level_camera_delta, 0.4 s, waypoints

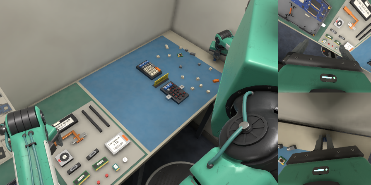R 554 914 1115, 16 93 31, 89 0 -47, 14. L -250 686 297, 0 100 0, 39 0 92, 110. Base. Camera 943, 4 76 65, 100 -6 0

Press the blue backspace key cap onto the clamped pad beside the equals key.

R478446482500500500486 L500500500500500500500 B500500500
